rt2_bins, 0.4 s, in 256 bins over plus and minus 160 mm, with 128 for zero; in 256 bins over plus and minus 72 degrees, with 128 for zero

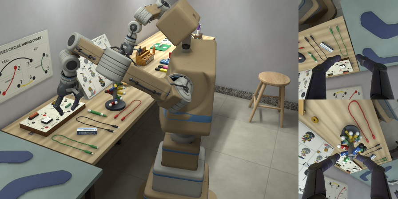R 384 -208 223, 29 20 -94, -58 82 0, 42, tips 0 -29 146, 0 29 146. L 467 298 241, 18 -10 -98, 49 87 0, 38, tips 0 28 146, 0 -27 147. Base. Camera -47 1312 910, 15 -86 -49, -98 -19 3

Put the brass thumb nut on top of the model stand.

0 151 72 102 121 136 153 171 128 128 128 128 128 128 128 127 128 128 128 128 178 128 128 128 128 128 128 128 128 128
